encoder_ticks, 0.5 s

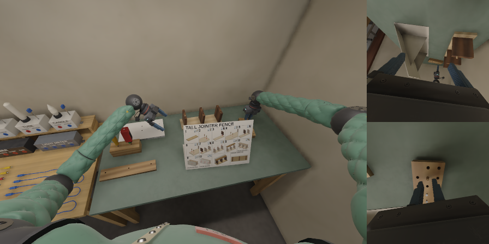R joints 72 40 -101 58 90 -63 4, 933 -452 77, 0 0 -100, 25 -97 0, 22. L joints 23 36 -26 106 -100 82 126, 713 164 230, 1 -70 -71, 100 1 0, 110. Torso joints 902. Base. Camera 146 4 860, 67 5 -74, 7 -100 0
2873,2503,898,2703,3076,1327,2095,22,2315,2457,1748,3250,916,2979,3480,110,902,0,0,2048

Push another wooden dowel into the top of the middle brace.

2856,2490,903,2681,3074,1336,2087,22,2315,2457,1748,3250,916,2979,3479,110,902,0,0,2048
